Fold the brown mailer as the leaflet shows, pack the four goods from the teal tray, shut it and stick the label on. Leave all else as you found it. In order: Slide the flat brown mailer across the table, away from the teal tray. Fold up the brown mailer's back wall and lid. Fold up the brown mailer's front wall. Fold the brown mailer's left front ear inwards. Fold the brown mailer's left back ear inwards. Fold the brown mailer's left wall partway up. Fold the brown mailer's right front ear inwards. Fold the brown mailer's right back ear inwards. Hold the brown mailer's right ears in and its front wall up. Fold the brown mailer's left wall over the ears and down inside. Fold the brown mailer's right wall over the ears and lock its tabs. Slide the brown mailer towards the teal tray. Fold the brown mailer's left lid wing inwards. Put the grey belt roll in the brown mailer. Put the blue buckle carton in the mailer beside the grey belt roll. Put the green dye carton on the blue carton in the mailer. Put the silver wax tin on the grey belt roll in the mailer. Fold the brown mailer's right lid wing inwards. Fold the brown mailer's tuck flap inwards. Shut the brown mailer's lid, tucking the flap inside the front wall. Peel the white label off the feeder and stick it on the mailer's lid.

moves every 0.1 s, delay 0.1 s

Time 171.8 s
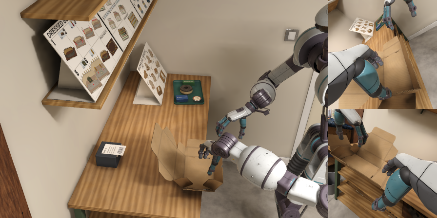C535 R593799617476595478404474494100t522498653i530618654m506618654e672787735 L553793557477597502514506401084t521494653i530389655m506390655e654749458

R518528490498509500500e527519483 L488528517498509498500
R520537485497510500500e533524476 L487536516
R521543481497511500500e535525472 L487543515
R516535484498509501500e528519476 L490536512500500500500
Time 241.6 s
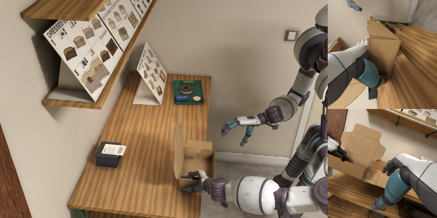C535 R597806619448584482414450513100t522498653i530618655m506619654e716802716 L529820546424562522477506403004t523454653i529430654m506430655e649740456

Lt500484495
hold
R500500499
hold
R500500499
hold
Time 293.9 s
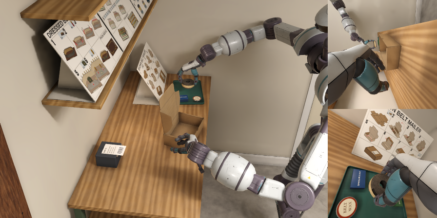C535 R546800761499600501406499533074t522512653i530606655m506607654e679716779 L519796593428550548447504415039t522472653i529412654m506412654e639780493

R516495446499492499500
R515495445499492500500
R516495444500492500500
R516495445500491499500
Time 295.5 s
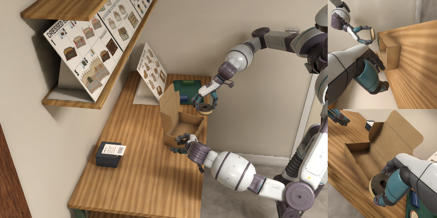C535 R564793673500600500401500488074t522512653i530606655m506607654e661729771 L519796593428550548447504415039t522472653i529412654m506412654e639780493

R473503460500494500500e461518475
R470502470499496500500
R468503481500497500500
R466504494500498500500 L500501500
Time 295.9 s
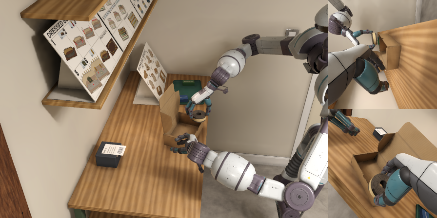C535 R553794658501600500402501481074t522512653i530606655m506607654e644735761 L519796593428550548447504415039t522472653i529412654m506412654e639780493

R463504505
R470503509
R484502507
L501500500
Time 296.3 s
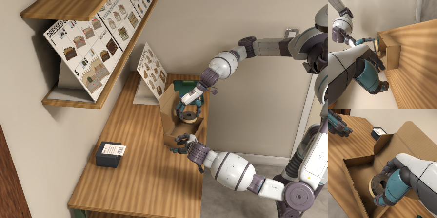C535 R539796660501600500402501479074t522512653i530606655m506607654e638737756 L519796593428550548447504415039t522472653i529412654m506412654e639780493

Rt502525497m500491499
R501500500500500501500
hold
R499502501500499500500
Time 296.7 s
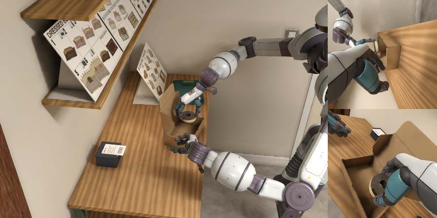C535 R539796660500600500402500479074t522512653i530606655m506607654e638738756 L519796593428550548447504415039t522472653i529412654m506412654e639780493

R497508504500496500500
R495517508500493500500e504498503
R496525508500494500500e504502502
R498528504500496500500e503507499
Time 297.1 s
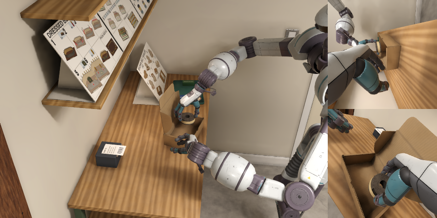C535 R538800662500600500404500473074t522512653i530606655m506607654e638737756 L519796593428550548447504415039t522472653i529412654m506412654e639780493

R501531501e503512497
R500529500e503512496
R500524500e503510496
R501520500e502508497
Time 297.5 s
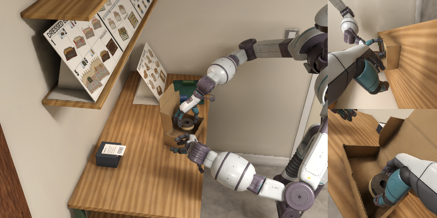C535 R538812662501600500404501471074t522512653i530606655m506607654e639741755 L519796593428550548447504415039t522472653i529412654m506412654e639780493

R500514500
R501511500
R500505500
hold
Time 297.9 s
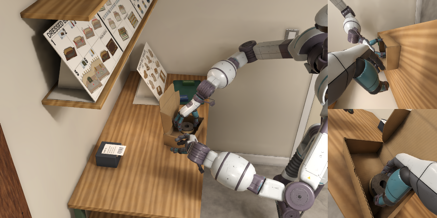C535 R538818662500600500404500471074t522512653i530606655m506607654e640744754 L519796593428550548447504415039t522472653i529412654m506412654e639780493

hold
hold
hold
Rt496488500i500509500m500512500
Rt495485499i500512499
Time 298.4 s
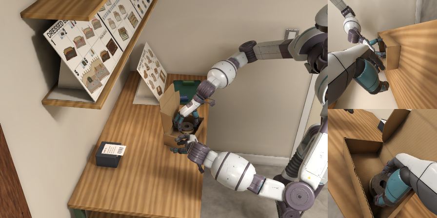C535 R538818662500600500404500471074t522512653i530607655m506607654e640744754 L519796593428550548447504415039t522472653i529412654m506412654e639780493

Rt495484499i500513499m500513500
Rt498491499i500508499m500504500
Rt500501500i500501500m500499500
Rt501506500i500497501m500496500
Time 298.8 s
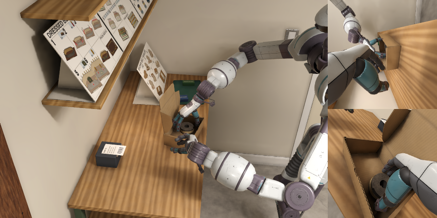C535 R538818663500600500404500471103t518497653i530620654m505620655e640744754 L519796593428550548447504415039t522472653i529412654m506412654e639780493

hold
hold
Ri500499500
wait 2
R499479500
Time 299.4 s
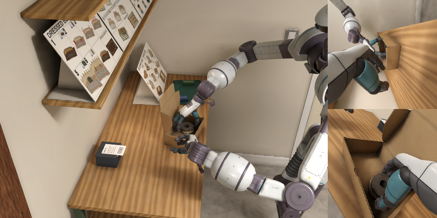C535 R538818662500600500404500471093t519503653i530616655m506616655e640744754 L519796593428550548447504415039t522472653i529412654m506412654e639780493

R500459500
R504449499500501501500
R512458497500502500500e501482509
R520467496500503499500
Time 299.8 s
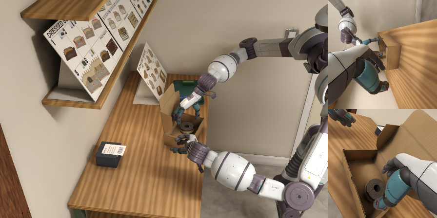C535 R539803662499600500404499472093t519503653i530616655m506616655e640739756 L519796593428550548447504415039t522472653i529412654m506412654e639780493

R526474498500504499500
R532485504500504500500
R534491513500504500500
R532495526
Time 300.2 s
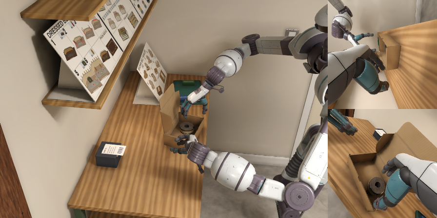C535 R550794662499600500403499477093t519503653i530616655m506616655e644735761 L519796593428550548447504415039t522472653i529412654m506412654e639780493

R528497536500502499500
R523498542500502499500e538476525
R518499543500503499500
R511500540500506499500
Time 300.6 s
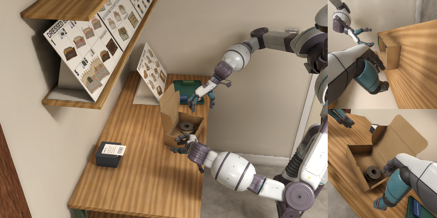C535 R561793677499600500402499480093t519503653i530616655m506616655e658729770 L519796593428550548447504415039t522472653i529412654m506412654e639780493

R505501536500509499500
R497502531500513500500
R491502528500516500500
R489504525500518500500
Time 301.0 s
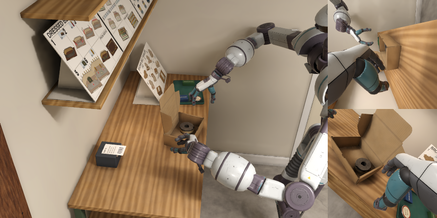C535 R562793691500600500400500495093t519503653i530616655m506616655e669723775 L519796593428550548447504415039t522472653i529412654m506412654e639780493

R488503525500519500500
R487503524501519500500
R487503524501519500500
R487504523501519500500e491503496
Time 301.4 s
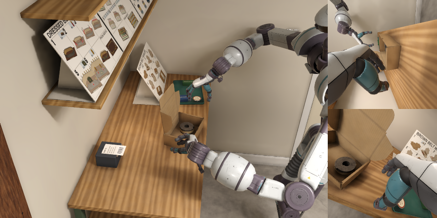C535 R557795701500600499402500521093t519503653i530616655m506616655e668724775 L519796593428550548447504415039t522472653i529412654m506412654e639780493

R487504524501519500500
R487503524501518500500
R488504524501518500500
R487503523501519501500
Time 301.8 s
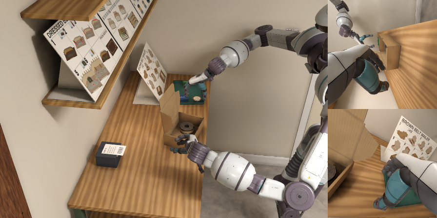C535 R552796711500600499411501546093t519503653i530616655m506616655e665725773 L519796593428550548447504415039t522472653i529412654m506412654e639780493

R487502523501519501500
R487503524501519500500
R488504524501518500500
R488504524501519500500
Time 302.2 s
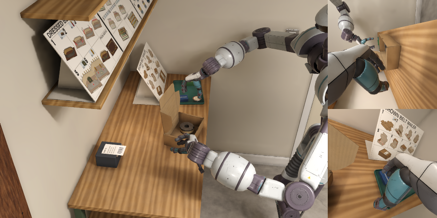C535 R547797721500600499427501568093t519503653i530616655m506616655e661729771 L519796593428550548447504415039t522472653i529412654m506412654e639780493

R488503524501519500500
R487503523501519500500e484505492
R487503524501518500500
R487504523501518500500
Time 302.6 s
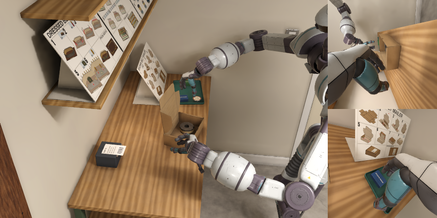C535 R542799731500600499447501585093t519503653i530616655m506616655e656731768 L519796593428550548447504415039t522472653i529412654m506412654e639780493

R487503524501519500500
R487503523501519500500
R487503524501519500500
R487503524501518500500
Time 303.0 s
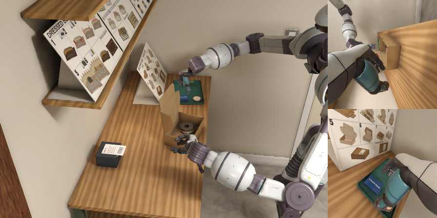C535 R537800741500600499472501596093t519503653i530616655m506616655e650734765 L519796593428550548447504415039t522472653i529412654m506412654e639780493

R488503523501517500500
R493502514501511500500
hold
R500500500
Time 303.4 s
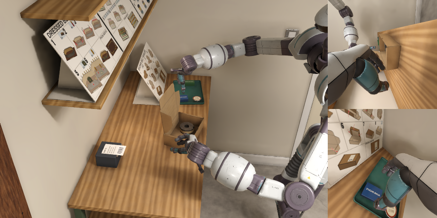C535 R533801748500600499491501600093t519503653i530616655m506616655e644737760 L519796593428550548447504415039t522472653i529412654m506412654e639780493

R500500500501500500500
R500500500
hold
R500503500t503504501i500496500m500497500e500497501
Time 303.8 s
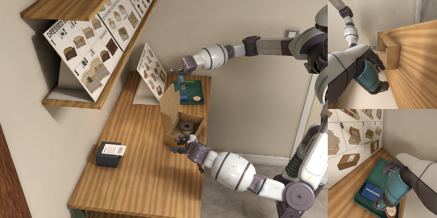C535 R533801748500600500491500600093t519503653i530616655m506616655e644737760 L519796593428550548447504415039t522472653i529412654m506412654e639780493

R500507501t503506501i500493500m500493500
R500510501i500490500m500490500
R500511500i500495500m500495500
R501511500t500502500i500495500m500495500
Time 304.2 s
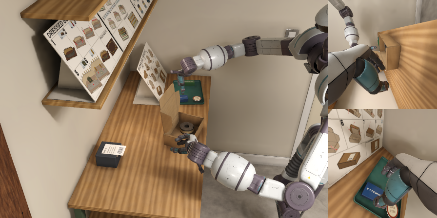C535 R533804748500600500491500600079t521508654i530608655m506608655e644737760 L519796593428550548447504415039t522472653i529412654m506412654e639780493

R501511500t500502500i500497500m500496500
R501514500t500502500i500497500
R500516500t500503500
R500520500t500504500i500496500m500498500
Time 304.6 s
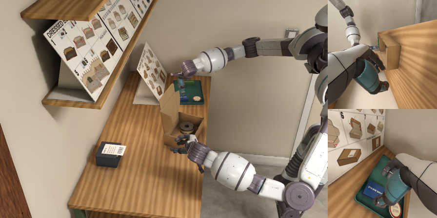C535 R534809749500600500492500600073t521510654i530604655m506604655e644739759 L519796593428550548447504415039t522472653i529412654m506412654e639780493

R500523500t500499500i500499500m501500500
R500523500t500500499i500499500m500499500
R500518500i500502500m500501500
R500510500t500501500
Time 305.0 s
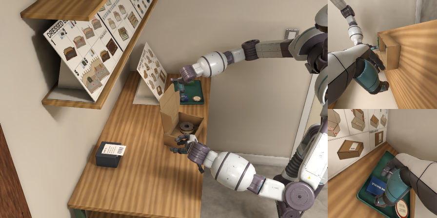C535 R533818748500600500491500600071t521512653i530602655m506603655e644743757 L519796593428550548447504415039t522472653i529412654m506412654e639780493

Ri500501500
R500501500
hold
hold
Rt500503500i500496500m500496500
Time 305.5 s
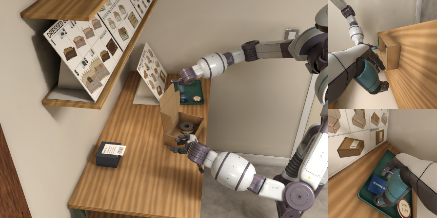C535 R533820749500600500491500600071t521512653i530604655m506604655e644744757 L519796593428550548447504415039t522472653i529412654m506412654e639780493

Rt500505500i500495500m500495500
Ri500495500m500495500
Rt500504500i500495500m500495500
Rt500498500i500495500m500495500
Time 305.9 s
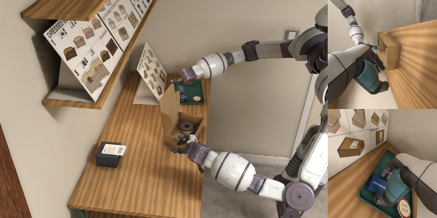C535 R533820748500600500491500600062t522516653i530599655m506599655e644744757 L519796593428550548447504415039t522472653i529412654m506412654e639780493

Ri500495500m500495500
Ri500495500m500495500
Ri500495500m500495500
Ri500495500m500495500
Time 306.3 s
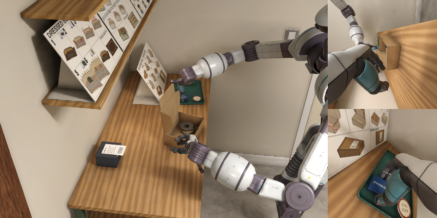C535 R533820749500600500491500600058t521514653i530592655m506592655e644744757 L519796593428550548447504415039t522472653i529412654m506412654e639780493

Ri500495500m500495500
Ri500495500m500495500
Ri500495500m500495500
Ri500495500m500494500
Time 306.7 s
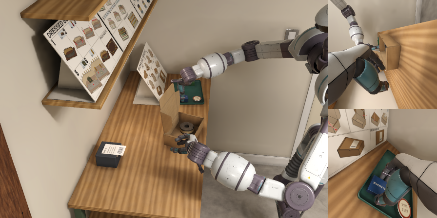C535 R533820749500600500491500600052t521513653i530586655m506587655e644744757 L519796593428550548447504415039t522472653i529412654m506412654e639780493

Rt500507499i500498499m500499499
Rt501517498i500494498m500498498
Rt501526497i500489497m500495498
Rt501526496i500485496m500492497
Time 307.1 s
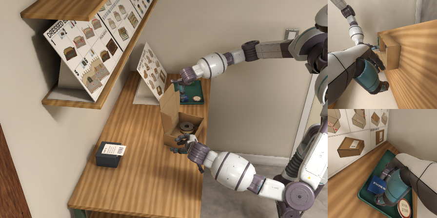C535 R533820749500600500491500600049t522516653i530585654m506586654e644744757 L519796593428550548447504415039t522472653i529412654m506412654e639780493

Rt501526496i499483496m500489497
hold
hold
R500490500t502526496e499493504
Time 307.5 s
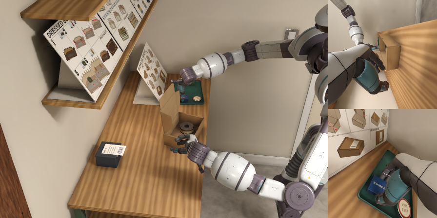C535 R533820749500600500491500600048t521517653i529585655m505585655e644744757 L519796593428550548447504415039t522472653i529412654m506412654e639780493

R500479500e500489506
R500469499500499500500e502487507
R502467496500498500500e503487507
R505471491500495500500
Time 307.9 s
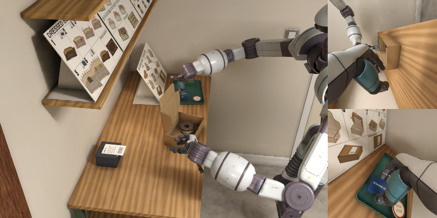C535 R533811748499600500491500600048t521517653i529585655m505585655e644740759 L519796593428550548447504415039t522472653i529412654m506412654e639780493

R507476486500492499500
R510482480499488499500
R512487475499485499500
R515493472499483500500
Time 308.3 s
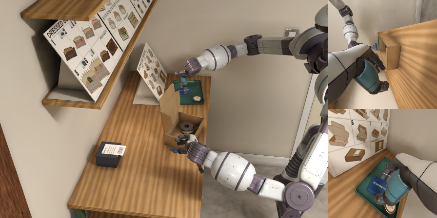C535 R537802742500600500478500597048t521517653i529585655m505585655e647736762 L519796593428550548447504415039t522472653i529412654m506412654e639780493

R516495470500481500500
R516496469500481500500
R516497469499481499500e512492509
R516497469499482499500e512491509
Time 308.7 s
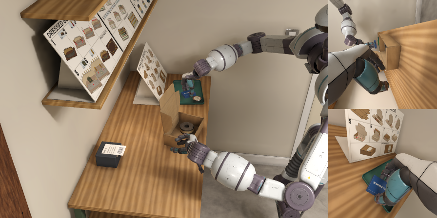C535 R543800729499600501453499588048t521517653i529585655m505585655e653734766 L519796593428550548447504415039t522472653i529412654m506412654e639780493

R516496470499482500500
R516496469499481500500
R516497469499481499500
R516497469499481499500
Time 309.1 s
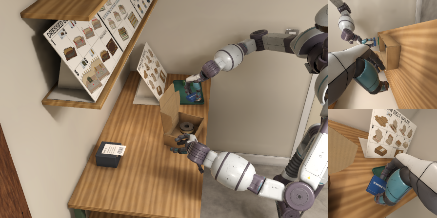C535 R550799717500600501432499573048t521517653i529585655m505585655e658731769 L519796593428550548447504415039t522472653i529412654m506412654e639780493

R515495470499482500500
R516495470499481500500
R516496469499481500500t500526496
R516496469499481499500e505493504
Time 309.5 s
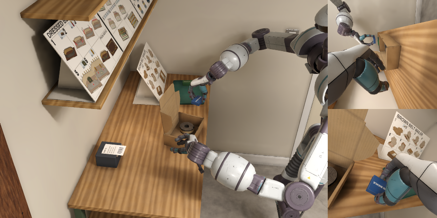C535 R556797704500600501415499552048t521517653i529585655m505585655e661730771 L519796593428550548447504415039t522472653i529412654m506412654e639780493

R516496469499482499500
R513496469499482500500
R511497467499482500500
R505498464499482500500
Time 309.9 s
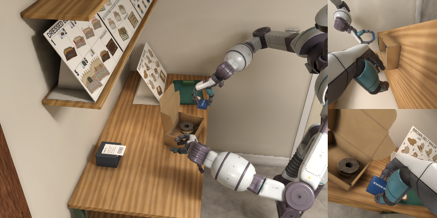C535 R562795691500600501404499529048t521516653i529585655m505585655e663728772 L519796593428550548447504415039t522472653i529412654m506412654e639780493

R498499461499482499500
R489501458499482499500e476509488
R483501455499483500500e470510483
R479501455499485500500e467512480
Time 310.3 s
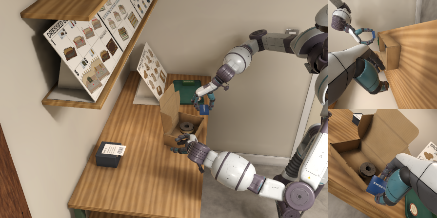C535 R560795675500600500400500503048t521516653i529585655m505585655e657731769 L519796593428550548447504415039t522472653i529412654m506412654e639780493

R477501457499487500500e467513477
R475503461500489500500e467513476
R472502465500492501500e468511475
R470502470e469510475
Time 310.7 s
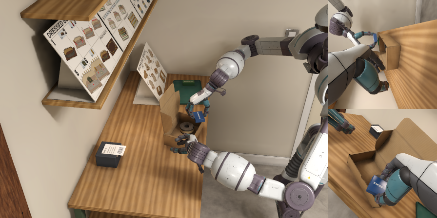C535 R550796658500600501401500486048t521516653i529585655m505585655e643737760 L519796593428550548447504415039t522472653i529412654m506412654e639780493

R468502473499498500500e471509475
R468502475e472508474
R468502476e473507473
R468502476e474506473
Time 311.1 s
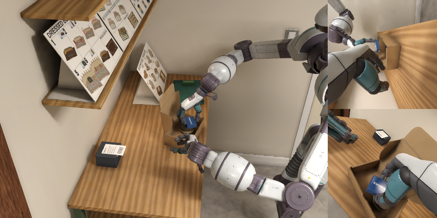C535 R537797647501600500401501483048t521516653i529585655m505585655e630740749 L519796593428550548447504415039t522472653i529412654m506412654e639780493

R470503477e476506474
R480501485
hold
hold
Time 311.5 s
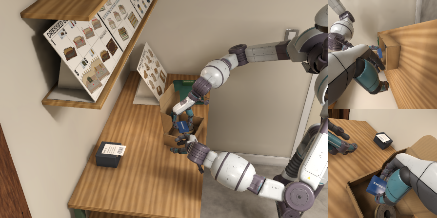C535 R527798639501600500402501483048t521516653i529585655m505585655e621742739 L519796593428550548447504415039t522472653i529412654m506412654e639780493

hold
hold
hold
R499511500
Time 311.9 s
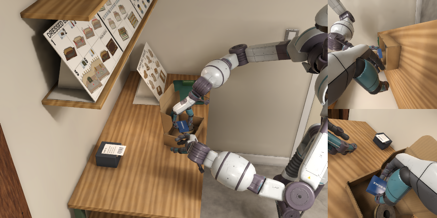C535 R528798640500600500401500483048t521516653i529585655m505585655e621742739 L519796593428550548447504415039t522472653i529412654m506412654e639780493

R500522500
R501530500
R500528500
R500528500e503510496
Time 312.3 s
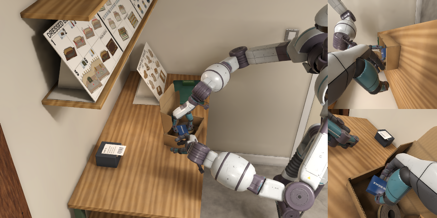C535 R527806640501600500401500483048t521516653i529585655m505585655e622746738 L519796593428550548447504415039t522472653i529412654m506412654e639780493

R501528499e503510496
R501524500e503509496
R500518500e503508497
R500512500e502505498
